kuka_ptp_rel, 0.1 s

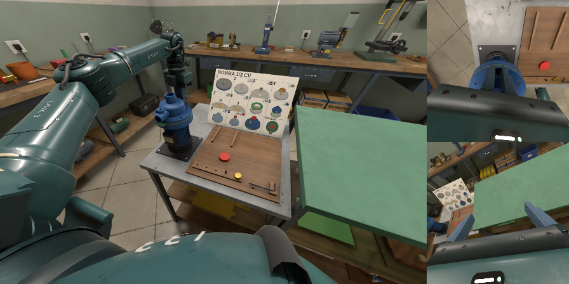R joints 104 120 -36 111 -63 93 10, 214 -502 483, 86 4 -50, -4 -99 -14, 110. L joints 99 36 -91 47 -87 98 -3, 603 359 209, 0 -1 -100, -23 -97 1, 14. Torso joints 321. Base. Head 20 42. Camera 107 29 495, 69 26 -67, 35 -94 0

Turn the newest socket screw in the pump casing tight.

L: PTP_REL {A1 0.00, A2 0.00, A3 0.00, A4 0.00, A5 0.00, A6 0.00, A7 1.78}
L: GRIP(23.8)
